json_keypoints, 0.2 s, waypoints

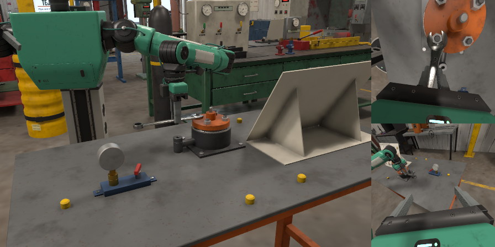R 445 -81 336, 47 70 -53, 82 -58 -4, 110. L 458 424 102, 1 0 -100, 97 25 1, 20. Base. Camera 1394 375 426, -94 8 -35, 9 100 -2
{"right": {"points": [388.8, -165.8, 399.5, 392.3, -43.7, 338.6, 498.3, -118.7, 333.1]}, "left": {"points": [456.5, 423.8, 222.1, 477.5, 429.4, 102.4, 438.7, 419.3, 101.9]}, "base": [0.0, 0.0, 0.000]}

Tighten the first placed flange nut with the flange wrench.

{"right": {"points": [388.1, -165.9, 399.9, 391.6, -43.8, 338.9, 497.6, -118.8, 333.5]}, "left": {"points": [441.1, 420.8, 223.0, 451.7, 421.1, 103.0, 431.7, 420.0, 102.9]}}
